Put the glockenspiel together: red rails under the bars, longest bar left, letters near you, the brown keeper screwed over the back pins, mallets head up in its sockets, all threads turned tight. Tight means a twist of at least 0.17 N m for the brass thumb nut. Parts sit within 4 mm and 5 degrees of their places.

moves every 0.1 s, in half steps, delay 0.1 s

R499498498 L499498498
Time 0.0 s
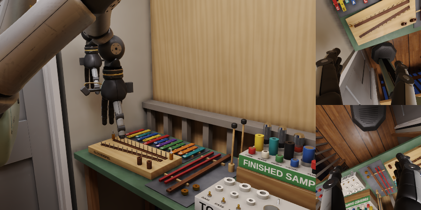C513 R467565460500600500466500594126t500425645i523574647m500574647r477574647e472476386 L431552557500600500535500406126t500576645i523426647m500426647r477426647e402453485

L499496498t500496500i500504500m500504500r500504500
L499492498t500493500i500508500m500508500r500508500
L496490498t500490500i500510500m500510500r500510500
L496494498t500489500i500510500m500510500r500510500
Lt500491500i500510500m500510500r500510500
Lt500492500i500511500m500511500r500511500
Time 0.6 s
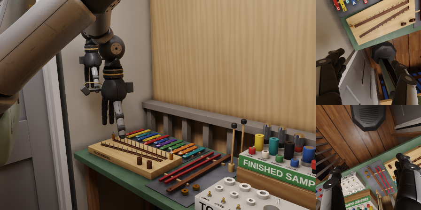C513 R467565460500600500466500594126t500425645i523574647m500574647r477574647e472476386 L431551557500600500535500406111t500566645i523437647m500437647r477437647e402453485

Lt500494500i500511500m500511500r500511500
L499498498t500494500i500511500m500511500r500511500
Lt500493500i500511500m500511500r500511500
L497496497t500492499i500511500m500511500r500511500
Lt500491499i500511500m500511500r500511500
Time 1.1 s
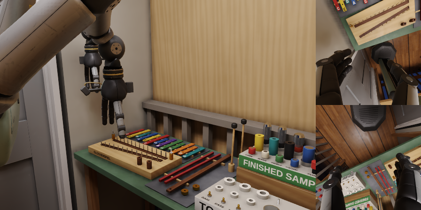C513 R467565460500600500466500594126t500425645i523574647m500574647r477574647e472476386 L431551557500600500535500406083t500555646i523455647m500455647r477455647e402452485

Lt500491500i500512500m500512500r500512500
Lt500490500i500512500m500512500r500512500
Lt500490500i500512500m500512500r500512500
Lt500490500i500512500m500512500r500512500
L497496497t500490500i500512500m500512500r500512500
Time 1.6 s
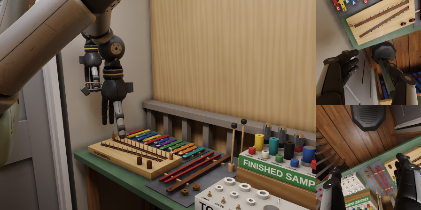C513 R467565460500600500466500594126t500425645i523574647m500574647r477574647e472476386 L431550557500600500535500406056t500544645i523470647m500470647r477470647e401452485

R497490497e501492502 L497490497t500489500i500506500m500506500r500506500e501492502
R497478497e501480502 L499478498t500488500i500506500m500506500r500506500e503480503
R497468500e501470502 L497468500t500488500e504468505
R497460500e501462502 L496460498t500487500e503462503
R499450498e498458501 L497452497t500497499i500503499m500503499r500503499e498458501
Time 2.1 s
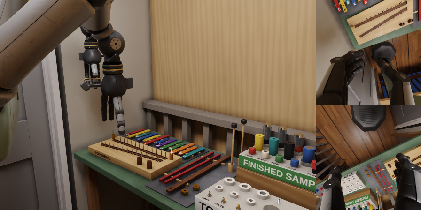C513 R467560460500600500466500594126t500425645i523574647m500574647r477574647e472472386 L431546556500600500535500406029t500529645i523482647m500482647r477482647e401448484

R499448498e497456500 L499448498t500491497i500505498m500505498r500505498e498458501
R497452497e498458501 L499452498t500497500i500500499m500500499r500500499e500460503
R499456498e500460500 L499454498t500498500i500501500m500501500r500501500e500458503
R497462500e503462503 L499460498t500493498i500502499m500502499r500502499e504460505
R497462500e503462503 L497462500t500487495i500506498m500506498r500506498e505460503
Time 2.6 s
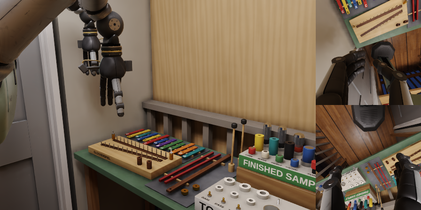C513 R467547460500600500466500594126t500425645i523574647m500574647r477574647e471460386 L431533556500600500535500406018t500520644i523485646m500485646r477485646e400437484

R499456498e501458502 L497458500t500487495i500506498m500506498r500506498e503458503
R497454497e500458500 L499456498t500503502i500496502m500496502r500496502e503458503
R497456497e500460500 L497456497e503460503
R497460497e501462502 L497460497i500494502m500494502r500494502e503462503
R499460498e501462502 L499460498e503462503
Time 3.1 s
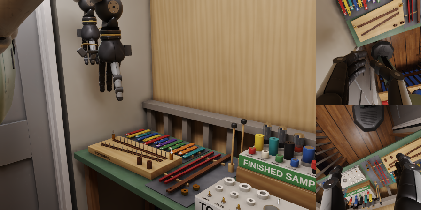C513 R467536460500600500466500594126t500425645i523574647m500574647r477574647e471448386 L431522556500600500535500406011t500514643i523486646m500486646r477486646e401425484

R497460500e501462502 L499458498e503460503
R497460500e503462503 L497460500e503460503
R499458498e501460502 L496458498e503460503
R497460497e501462502 L497460497e503462503
R497460497e501462502 L497460497e503462503
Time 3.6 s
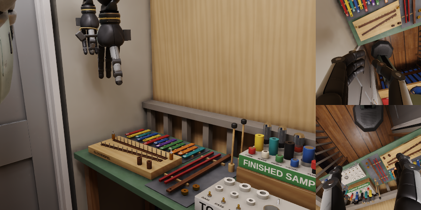C513 R467525460500600500466500594126t500425645i523574647m500574647r477574647e471437386 L431511557500600500535500406017t500518645i523483647m500483647r477483647e401414484

R499460498e501462502 L499458498e503460503
R499462498e503462503 L499462498e505460503
R497472500e505466503 L499472498e510462505
R497484500e504480505 L496484498e507478505
L497492500
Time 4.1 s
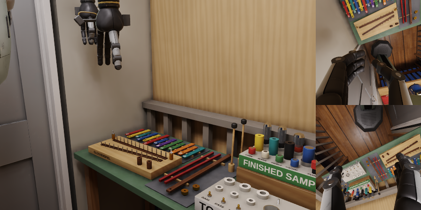C513 R467515460500600500466500594126t500425645i523574647m500574647r477574647e472426386 L431501556500600500534500406017t500518645i523483647m500483647r477483647e401402484

R497498497
hold
L497496497
hold
hold
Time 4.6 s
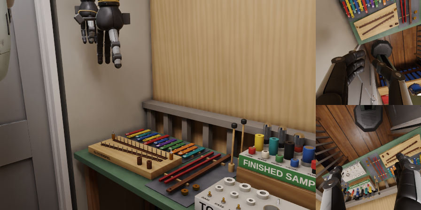C513 R467515460500600500466500594126t500425645i523574647m500574647r477574647e472426386 L431501557500600500535500406017t500518645i523483647m500483647r477483647e401403485

Le482490510
Le466482518
Le463482521
Le473488518
hold
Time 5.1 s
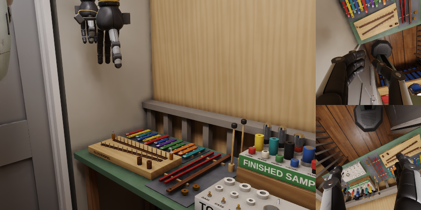C513 R467515460500600500466500594126t500425645i523574647m500574647r477574647e472426386 L431501556500600500535500406017t500518645i523483647m500483647r477483647e394399488

hold
hold
B502499499
B508497494
B517495487
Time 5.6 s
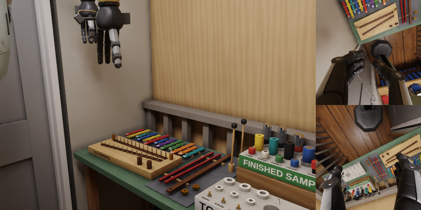C513 R467515460500600500466500594126t500425645i523574647m500574647r477574647e472426386 L431501556500600500534500406017t500518645i523483647m500483647r477483647e394399488

B526491481
L510500497 B533488475
B540485470
B546484465
B549482463
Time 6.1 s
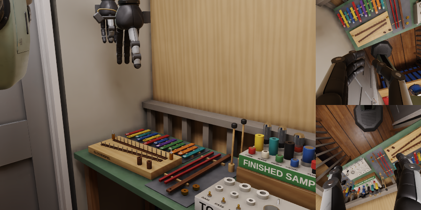C513 R485515452500600500474500596126t500425645i523574647m500574647r477574647e484426378 L457501551500600500527500404017t500518645i523483647m500483647r477483647e414399486

B551481462
B550481462
B547483463
B544484466
B539486470
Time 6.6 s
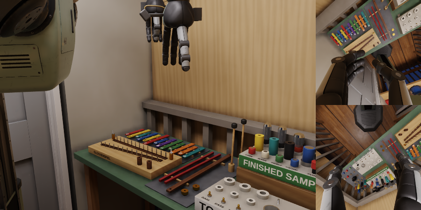C513 R519515431500600500489500599126t500425645i523574647m500574647r477574647e507426357 L507501534500600500511500401017t500518645i523483647m500483647r477483647e456399475

B533488475
B525491481
B517495488
B508498494
hold
